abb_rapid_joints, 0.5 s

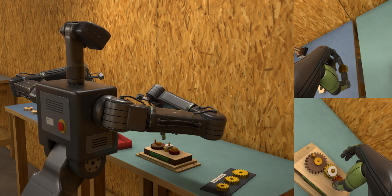R joints 78 33 -75 126 -133 94 -105, 438 -55 978, 5 0 -100, 98 17 5, 67, tips 15 6 124, 24 88 125, 6 88 125, -10 40 66, -21 39 59. L joints 130 91 -117 116 69 -75 46, 426 452 1022, 0 -1 -100, -94 -33 1, 10, tips 18 -29 106, 18 -64 108, 7 -45 63, -10 -42 56, -22 -42 51. Torso joints 400. Base. Camera -696 -1158 1453, 66 72 -20, 74 -67 0
T_ROB_R: MoveAbsJ [78.1,33.1,-75.1,125.5,-132.6,94.0,-105.2], vmax, fine, tool0;
T_ROB_R: g_MoveTo 66.6;
T_ROB_R: Set_thumb [15.1,6.2,124.4];
T_ROB_R: Set_index [23.9,87.9,125.4];
T_ROB_R: Set_middle [6.3,87.7,125.4];
T_ROB_R: Set_ring [-9.6,39.9,65.8];
T_ROB_R: Set_little [-20.8,39.0,59.2];
T_ROB_L: MoveAbsJ [130.0,91.2,-117.4,116.1,69.0,-75.2,46.0], vmax, fine, tool0;
T_ROB_L: g_MoveTo 10.2;
T_ROB_L: Set_thumb [18.2,-29.4,106.1];
T_ROB_L: Set_index [17.8,-64.0,108.1];
T_ROB_L: Set_middle [6.6,-45.1,62.6];
T_ROB_L: Set_ring [-10.3,-41.9,56.0];
T_ROB_L: Set_little [-21.9,-41.7,50.8];
Set_torso [400.4];
Set_base [0.0,0.0,0.0];

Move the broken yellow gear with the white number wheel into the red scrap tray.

T_ROB_R: MoveAbsJ [78.1,33.3,-75.0,125.7,-132.5,94.0,-105.2], vmax, fine, tool0;
T_ROB_R: g_MoveTo 66.4;
T_ROB_R: Set_thumb [15.2,5.9,124.4];
T_ROB_R: Set_index [23.8,88.1,125.4];
T_ROB_R: Set_middle [6.4,88.0,125.4];
T_ROB_R: Set_ring [-9.8,39.9,66.1];
T_ROB_R: Set_little [-21.5,39.0,58.9];
T_ROB_L: MoveAbsJ [129.9,91.2,-117.3,116.6,68.9,-75.4,46.5], vmax, fine, tool0;
T_ROB_L: g_MoveTo 0.0;
T_ROB_L: Set_thumb [18.2,-35.1,103.5];
T_ROB_L: Set_index [19.6,-55.3,104.4];
T_ROB_L: Set_middle [6.6,-45.2,62.6];
T_ROB_L: Set_ring [-10.5,-42.1,55.9];
T_ROB_L: Set_little [-21.2,-40.9,51.3];
